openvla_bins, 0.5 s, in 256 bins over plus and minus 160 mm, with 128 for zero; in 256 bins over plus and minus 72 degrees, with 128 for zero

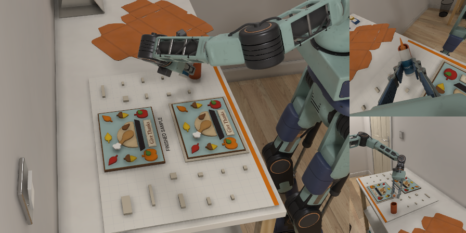R 35 -158 1585, 36 10 93, 87 32 -37, 30. Base. Camera 1018, -1 -75 -66

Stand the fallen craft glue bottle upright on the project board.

130 95 103 118 126 134 45 128 128 128
